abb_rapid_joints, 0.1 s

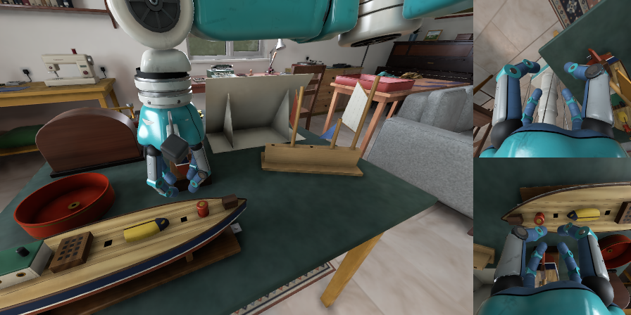R joints 74 33 -75 106 76 -86 50, 388 -67 156, 2 2 -100, 80 60 3, 27, tips 0 -20 123, 20 0 123, 0 21 123, -21 0 123. L joints 56 82 -72 132 -103 73 69, 322 330 146, 0 0 -100, 100 8 0, 53, tips 0 33 123, 33 0 123, 0 -34 123, -33 0 123. Torso joints 482. Base. Head -28 32. Camera 156 -42 337, 75 -40 -53, -47 -88 0
T_ROB_R: MoveAbsJ [73.6,33.0,-74.6,106.4,76.3,-85.9,49.9], vmax, fine, tool0;
T_ROB_R: g_MoveTo 27.4;
T_ROB_R: Set_thumb [0.0,-19.7,123.2];
T_ROB_R: Set_index [20.1,0.0,123.0];
T_ROB_R: Set_middle [0.0,21.1,123.1];
T_ROB_R: Set_ring [-21.2,0.0,123.2];
T_ROB_L: MoveAbsJ [55.8,82.5,-72.4,132.1,-102.9,72.9,68.6], vmax, fine, tool0;
T_ROB_L: g_MoveTo 53.4;
T_ROB_L: Set_thumb [0.0,33.1,122.9];
T_ROB_L: Set_index [33.0,0.0,122.8];
T_ROB_L: Set_middle [0.0,-33.7,123.5];
T_ROB_L: Set_ring [-33.3,0.0,123.2];
Set_torso [482.1];
Set_base [0.0,0.0,0.0];
Set_head [-27.9,32.0];

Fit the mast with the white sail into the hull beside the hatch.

T_ROB_R: MoveAbsJ [73.0,41.7,-73.1,111.5,79.4,-86.1,48.8], vmax, fine, tool0;
T_ROB_R: g_MoveTo 12.7;
T_ROB_R: Set_thumb [0.0,-15.7,121.2];
T_ROB_R: Set_index [15.1,0.0,121.0];
T_ROB_R: Set_middle [0.0,16.1,121.1];
T_ROB_R: Set_ring [-15.2,0.0,121.2];
T_ROB_L: MoveAbsJ [55.9,82.5,-72.4,132.1,-102.9,73.0,68.7], vmax, fine, tool0;
T_ROB_L: g_MoveTo 53.3;
T_ROB_L: Set_index [32.9,0.0,122.7];
T_ROB_L: Set_middle [0.0,-33.6,123.5];
T_ROB_L: Set_ring [-33.0,0.0,122.9];
Set_base [0.2,0.0,0.0];
